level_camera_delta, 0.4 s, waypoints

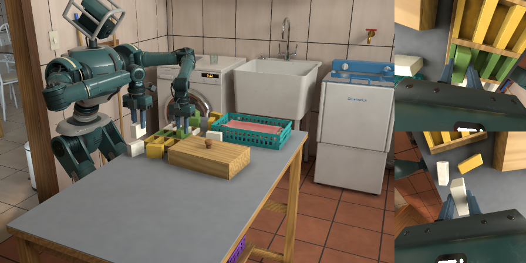R -239 541 1524, 0 100 0, 90 0 -44, 27. L -76 633 1705, 0 100 0, -90 0 44, 27. Base. Camera 693, 0 35 94, 100 1 0

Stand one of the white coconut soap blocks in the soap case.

R500500500500501500473 L500502500500499500473 B500500500
